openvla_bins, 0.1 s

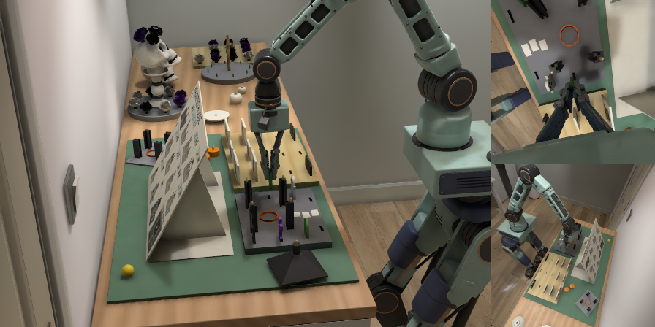R 62 19 1847, 4 90 44, -99 8 -8, 4. Base. Camera 918, -4 -90 -43

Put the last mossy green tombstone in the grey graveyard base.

128 131 128 128 128 128 0 128 128 128
